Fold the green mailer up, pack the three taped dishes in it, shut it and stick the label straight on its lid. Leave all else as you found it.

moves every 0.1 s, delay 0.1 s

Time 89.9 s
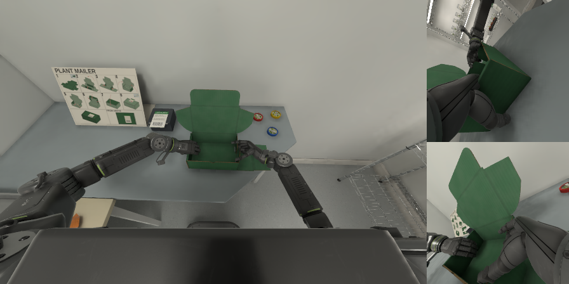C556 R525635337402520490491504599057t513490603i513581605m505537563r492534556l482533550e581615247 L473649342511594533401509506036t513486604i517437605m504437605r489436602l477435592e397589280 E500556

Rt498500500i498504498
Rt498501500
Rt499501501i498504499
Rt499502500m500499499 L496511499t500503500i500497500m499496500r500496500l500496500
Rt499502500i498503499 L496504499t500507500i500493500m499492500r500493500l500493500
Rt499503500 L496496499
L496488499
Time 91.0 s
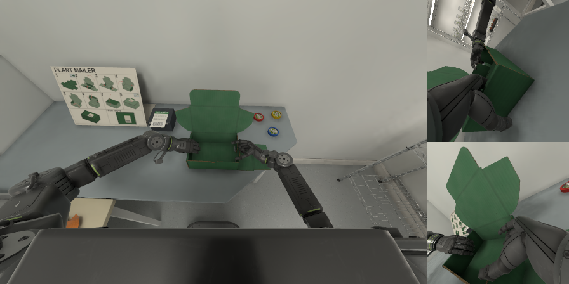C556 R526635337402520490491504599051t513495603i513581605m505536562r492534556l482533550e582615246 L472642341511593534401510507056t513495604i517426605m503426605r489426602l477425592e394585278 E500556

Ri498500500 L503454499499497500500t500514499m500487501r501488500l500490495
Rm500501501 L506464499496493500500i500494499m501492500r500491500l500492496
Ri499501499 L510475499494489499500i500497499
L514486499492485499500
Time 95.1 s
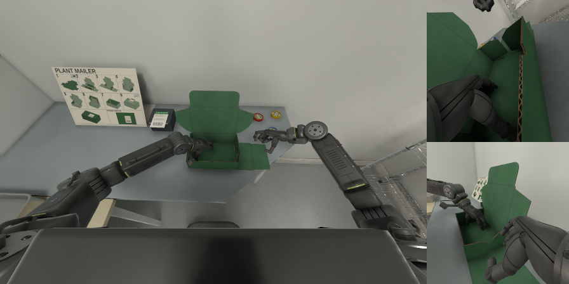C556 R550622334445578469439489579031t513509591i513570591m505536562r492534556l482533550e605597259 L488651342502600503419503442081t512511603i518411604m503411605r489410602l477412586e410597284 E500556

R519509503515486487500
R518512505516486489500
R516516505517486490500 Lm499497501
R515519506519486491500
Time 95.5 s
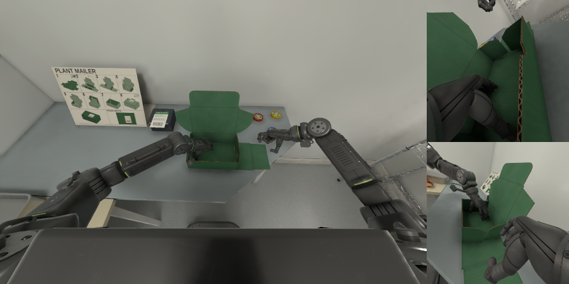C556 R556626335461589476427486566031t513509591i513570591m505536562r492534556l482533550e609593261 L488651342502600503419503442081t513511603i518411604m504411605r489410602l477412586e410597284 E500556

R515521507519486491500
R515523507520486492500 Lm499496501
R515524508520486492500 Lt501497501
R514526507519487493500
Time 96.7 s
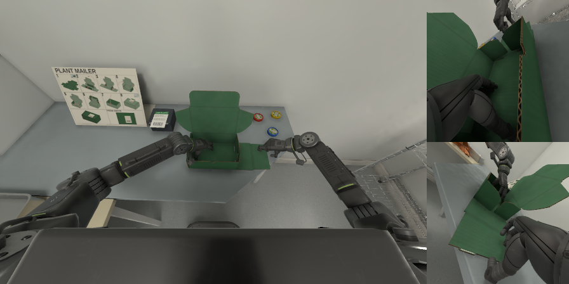C556 R565650340480598508408479533031t513509591i513570591m505536562r492534556l482533550e603599260 L488651342502600503419503442081t513510603i518411604m504411606r489410602l477412586e410597284 E500556

hold
R500501501 Lt501495501
hold
R499503501
R499509500 Lt501497500
R497514500 Lt501497500
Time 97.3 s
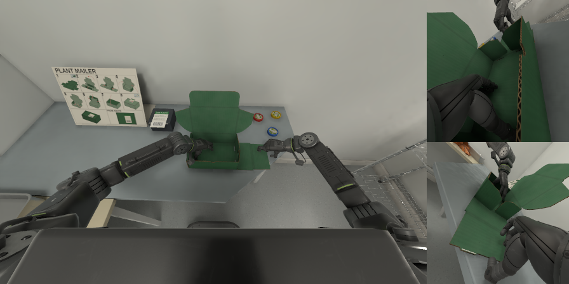C556 R564651340481598508408479533031t513509591i513570591m505536562r492534556l482533550e602600261 L488651342502600503418503442081t513510603i518411604m503410605r489410602l477412586e410597284 E500556

R492512500
R488505501500501501500 Lt501496501
R490497501500501502500 Lm499497500
R496492501501500504500
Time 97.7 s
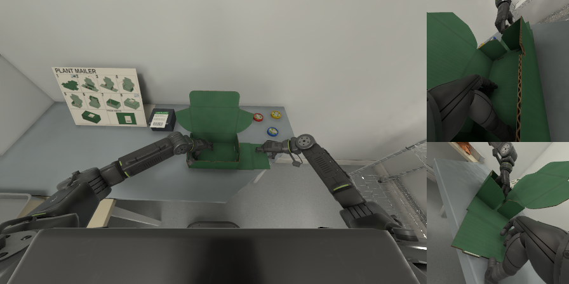C556 R563653340481598508408479534032t512508591i513570591m505536562r492534556l482533550e601601261 L488651342502600503418503442081t512510602i518411604m503410605r489410602l477412586e410597284 E500556

R503492501
R509496500500500502500 Lt502495501
R509505500499500499500 Lm499496501
R505510500499500497500
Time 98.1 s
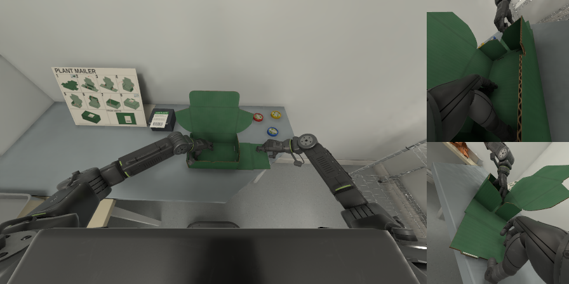C556 R564652340478597508409476533032t513509591i513570591m505536562r492534556l482533550e602600260 L488651342501600502418502442081t513510603i518411604m503410605r489410602l477412586e410597284 E500556

R496508501500500499500
R491503501501500504500
R492496500501499512500 Lm499498501
R496491500501498519500
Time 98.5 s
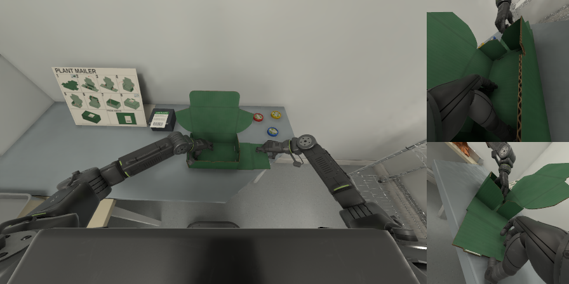C556 R563653340475597508409474533032t512509591i513570591m505536562r492534556l482533550e600601260 L488651342501600502418503442081t513509603i518411604m503409605r489410602l477412586e410597284 E500556

R499487500500497523500e495503506
R499484500499496525500e498498511
R499482500497495526500e501493517
R498480500497494525500e501492519
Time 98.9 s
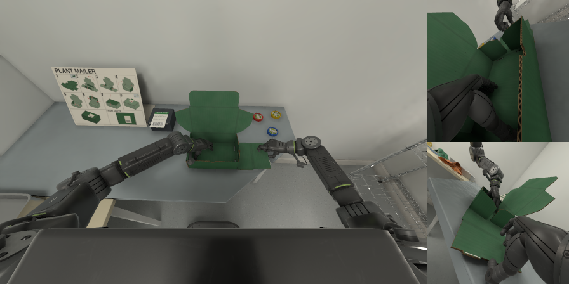C556 R562648340452587506417452530033t511508591i513570591m505536562r492534556l482533550e599601263 L488651342502600503419503442081t513509603i518411604m503410605r489410602l477412586e409597284 E500556

R496476500500496525500t502502500e502493513
R493471500504498522500e504495504
R487468501506501518500t503503500e507496495
R480466501506503513500
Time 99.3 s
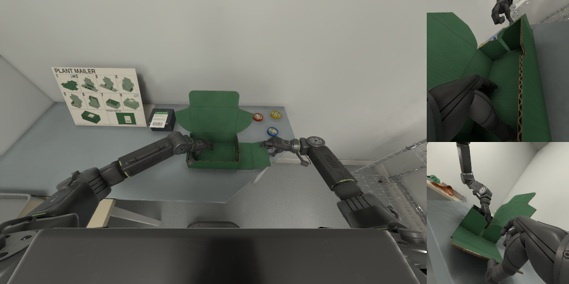C556 R560640340434575505429435526033t512508591i513570591m505536562r492534556l482533550e600599266 L488651342502600503419503442081t513509603i518411604m503411605r489410602l477412586e409597284 E500556

R473467501505505507500
R468468501506508502500
R463470501507510497500 Lt501497501
R458471502506512493500t500501500
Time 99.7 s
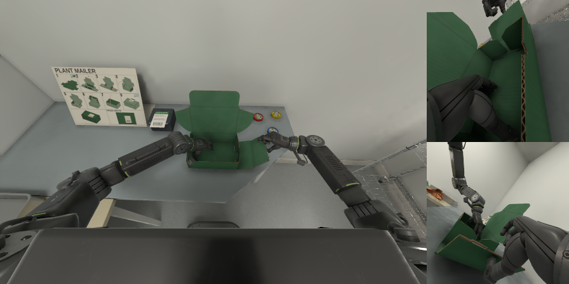C556 R553630340430570514434429526031t514510591i513570591m505536562r492534556l482533550e603599261 L488651342502600503418503442081t513509603i518411604m503410605r489410602l477412586e410597284 E500556

R453474502504511489500
R449477503500509486500 Lm499496500
R447482503497507484500t499500500
R446487503495505483500
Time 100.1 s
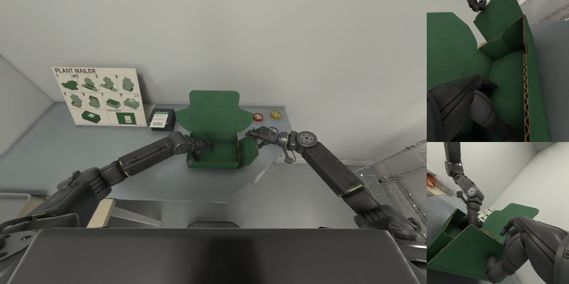C556 R536622342444580523427440532032t513509591i513570591m505537563r492534556l482533550e607595260 L488651342501600502419502442081t513509603i518411604m503410605r489410602l477412586e410597284 E500556

R445493504494504482500
R455498504494504484500
R489502502496504490500
R524505500498504497500
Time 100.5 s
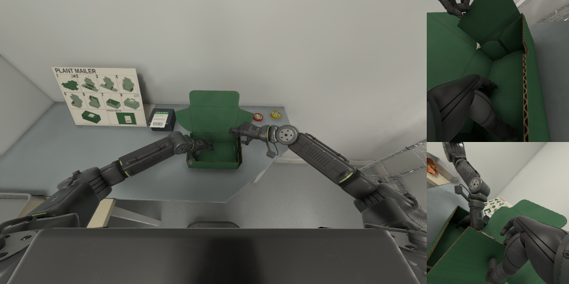C556 R524620342460590520419456539033t511508591i513570591m505538563r492534556l482533550e608590270 L488651342501600502419502442081t513508603i518411604m503410605r489410602l477412586e410597284 E500556

R551506497499503501500t503502499m500498499
R561506495500502502500m500498499 Lm499497501
R563504495500503501500
R560502494499503498500t501496504i500504505m500501500
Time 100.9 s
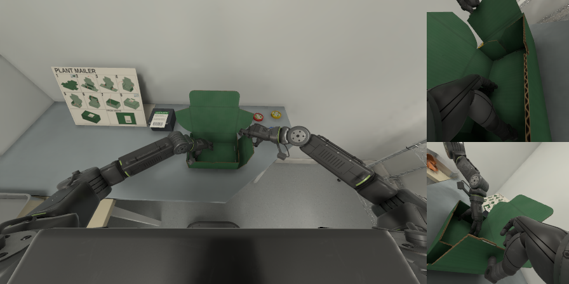C556 R540621341460589521421455541030t513510591i513570591m505536562r492534556l482533550e615585262 L488651342501600502419502442081t513509603i518411604m503410605r489410602l477412586e410597284 E500556

R554498493496504494500t500491509i500510511m500501501
R547495491494504490500t499487512i500514512
R540492490492505486500t498485509i500512507
R533492490491505485500t500488504 Lt500497501
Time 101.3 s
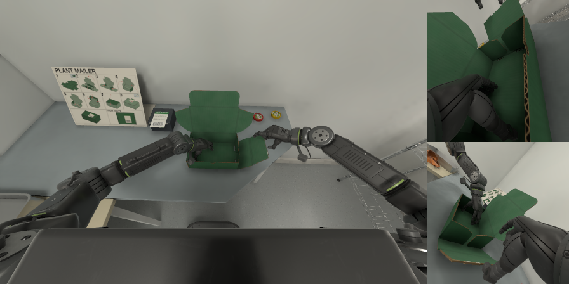C556 R556620338469593518419464547052t513496603i513586604m505537562r492534556l482533550e621575256 L488651342501600502419503442081t513509603i518411604m503410605r489410602l477412586e410597284 E500556

R521494493493504488500t500493500i500503499
hold
R504499499 Lt500498500
hold
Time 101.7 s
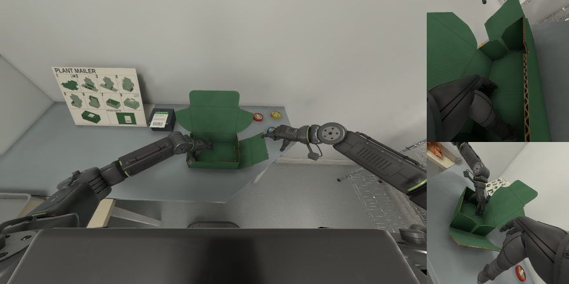C556 R562619336479597513418475551060t513490603i513588603m505537562r492534556l482533550e624569255 L488651342501600503419503442081t513509603i518411604m503410605r489410602l477412586e410597284 E500556

Ri500501500
Lt500497501
Lm499497500
hold
hold
R499500501 Lt500497500
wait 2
Lt500498500
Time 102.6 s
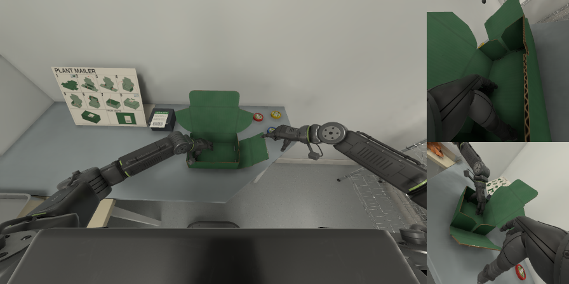C556 R562618336480597513418476551061t513490603i513589603m505537562r492534556l482533550e624569255 L488651342501600502419502442081t513508603i518411604m503410605r489410602l477412586e410597284 E500556

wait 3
Lm500497501
Ri502500501m499501510r500499504
Ri503500501m499508527r499501521l501498511
Ri504500501m498531539r497523542l499508532
Ri503500500m499550531r498549541l494534539
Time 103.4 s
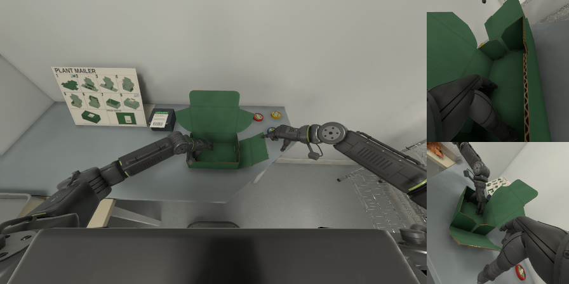C556 R562618336480597513418476551062t513490603i515589604m504539582r491532570l483531557e624569255 L488651342501600502419502442081t513509602i518411604m503410605r489410602l477412586e410597284 E500556

Ri502500500m499544515r499549524l493552524
Rm500523502r500535504l495543505
Rm500509499l499523495 Lm499498502
Rr500508499l500510496
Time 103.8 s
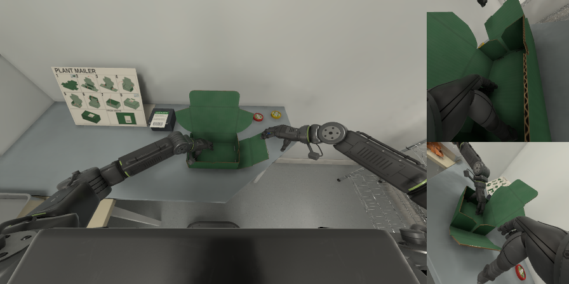C556 R562618336480597513418476551081t513489603i517587605m503587605r490587603l476583588e624569255 L488651342501600502419503442081t513509602i518411604m503410605r489410602l477412586e410597284 E500556

R503503499499501502500 Lm499498501
R514510495496502507500
R526518491493504512500
R535523488490505516500
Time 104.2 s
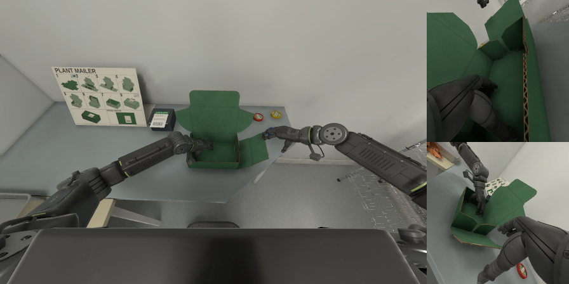C556 R565621334474596510420473554081t513489603i517587605m503590605r490591603l476587586e624569253 L488651342502600503419503442081t513508603i518411604m503410605r489410602l477412586e410597284 E500556

R539526486490506518500
R540526486489506519500
R533527487490505518500
R511529491492504516500e491523496
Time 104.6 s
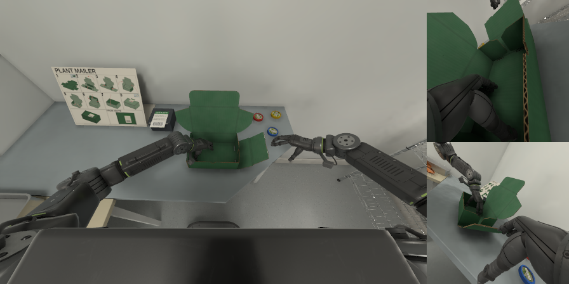C556 R576629329456590502430464562081t513489603i517587605m503590605r490591603l476587586e624572249 L488651342502600503419503442081t513508603i518411604m503410605r489410602l477412586e410597284 E500556

R488529495494503513500
R472524499496503509500
R465515501497502506500
R465502502500501504500
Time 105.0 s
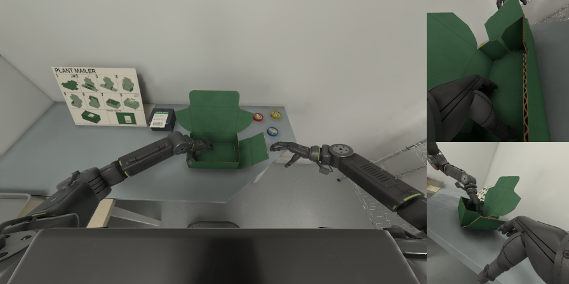C556 R571636328445583499437459566081t513489603i517587605m503590605r490591603l476587586e620580249 L488651342502600503419503442081t513508603i518411604m503410605r489410602l477412586e410597284 E500556

R467490502503500504500
R469482502505499504500
R470479502507499504500
R469481503509498505500 Lm500498500
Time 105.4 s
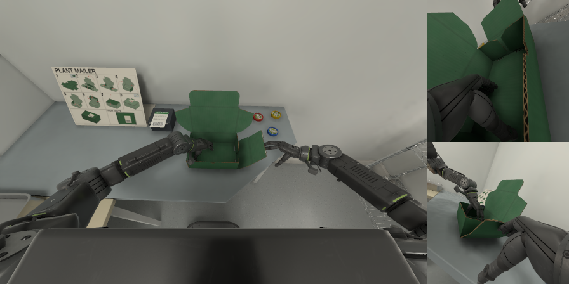C556 R561633328442581501438455565081t513489603i517587605m503590605r490591603l476587586e619582249 L488651342502600503419503442081t513508603i518411604m503410605r489410602l477412586e410597284 E500556

R467484503511498506500e493512499
R465488503513497507500i501503499e489518499 Lm500499500
R464491503514497507500i501504499
R463496504514497507500
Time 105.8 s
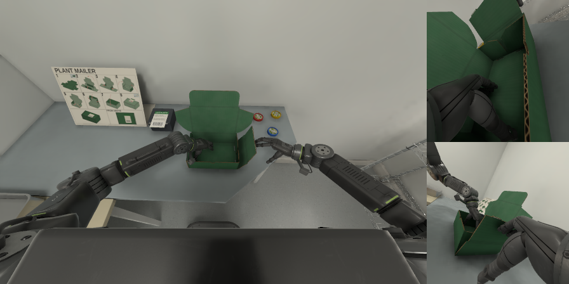C556 R549627329436576511440442555081t513489603i518588605m503590605r490591603l476587586e616587248 L488651342501600502419502442081t513509602i518411604m503410605r489410602l477412586e410597284 E500556

R462500504514497507500i500503499
R462503505514497507500
R463505505514496505500t500503501i500499500m500497500r500497500l501499501
R465507505513496503500 Lm500499502
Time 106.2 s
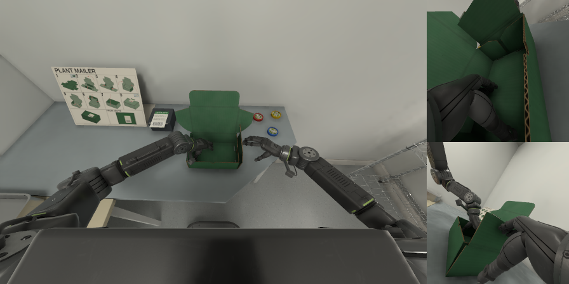C556 R539627331431570519443432545081t513489603i517590604m503590605r490590603l476587586e611594248 L488651342501600502419502442081t513509602i518411604m503410604r489410602l477412586e410597284 E500556

R467509505511495500500t500502501i501498501e478519511
R470511505509494497500i501498501e483512515
R472510506506493494500t500504500i500494501m500496500r500498500l500498501
R477510505503492490500t500506502i500495502m500498501r500495500
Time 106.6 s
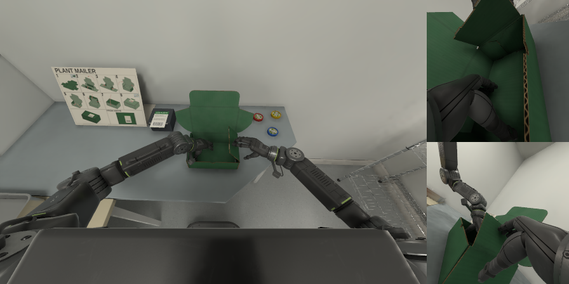C556 R529630333430567523440427533081t513492604i517587605m503587605r490587603l477585587e603602251 L488651342501600503419503442081t513509602i518411604m504410605r489410602l477412586e410597284 E500556

R481508505501491486500t500516503i500490502m500495501r500493500l500496502 Lm499499501
R486507505498490482500t501528501i500485501m500492500
R490505505497490479500t501531500i500484501m500491500r500495500l499497501
R491506505496491478500t501524500i500491500m500496499
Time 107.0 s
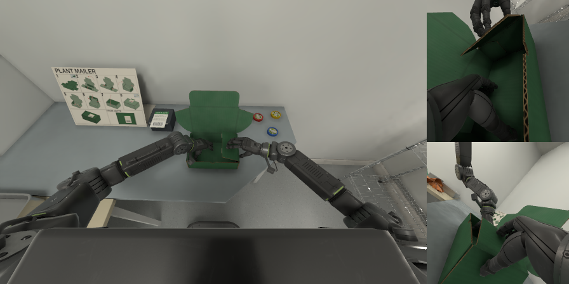C556 R523633334439577517427437526065t513500606i517576607m503579606r490580603l477581590e602600259 L488651342501600503419503442081t512509602i518411604m502410605r489410602l477412586e410597284 E500556

R492506506497492477500t500514500i501499500m500501500 Lm501500501
R494507505499493477500t499504500i501504500m500504500
R495508504502494476500t498498499i501506499m500505500l500503499 Lm503502502
R497511504506494477500t497498500 Lt502498501
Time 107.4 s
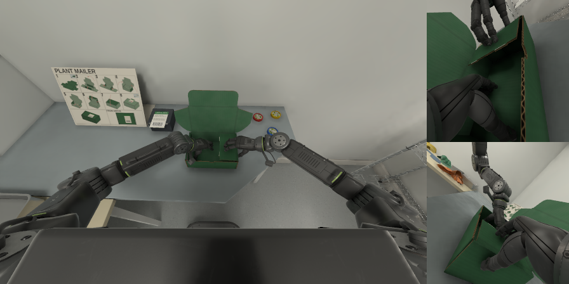C556 R522636335462592509410460519061t514504606i517576607m503580605r490578603l477577591e604592271 L488651342501600502419502442081t512508602i518411604m501408605r489410602l477412586e410597284 E500556

R499513503509495478500t499501500i500500499m500499500r500498500l500501500e499488519 Lm503503502
R501514502513496480500t500503500i500498500m500498500 Lt502499501
R502513501516496482500t500502499i500498500 L499509497498500501500m503504501
R503512500518496484500t500501499r500499500l500499501 Lm503505501
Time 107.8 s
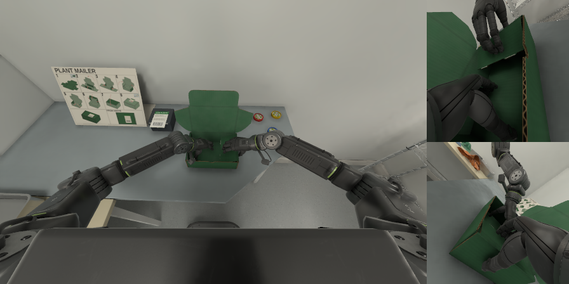C556 R523640335480597517403478512060t513505606i518577606m503579605r490576603l477578591e605589275 L488651342501600502419502442081t513508603i518411604m502408605r489410602l477412586e410597284 E500556

R503511501517496486500t500501499i500498500m500498500r500498500l500498501
R503510503512496490500t500503500i500496500m500497500r500497500l500497501 L499508497m503505501
R503509505505497494500t500503500i500495500m500497500r500496500l500497500 Lt502498500m503506502
R503508507501497497500t500504500i500495500m500496500r500496500l500497500
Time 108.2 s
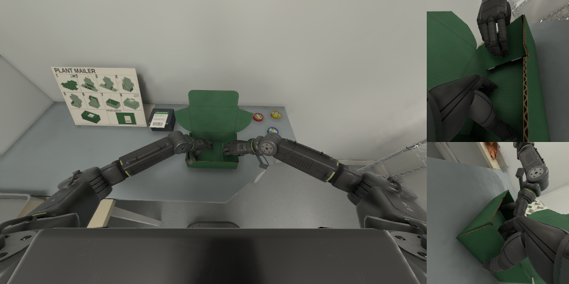C556 R524643336493594532401491505057t513507605i518576605m503577605r490574603l477575592e605589275 L488651342501600502419502441081t513508603i518411604m503408605r489410602l477412586e410597284 E500556

R504508508498498498500i500495500r500496500l500497500 Lm503507502
R504508508497498498500t500503499i500495500m500497500l500498500
R504508508497498498500t500504499i499494500m500497500r500497500l500497500 Lt502498501m503508502
R504508509497497498500t500504499i499493500m500496500r500496500l500496500
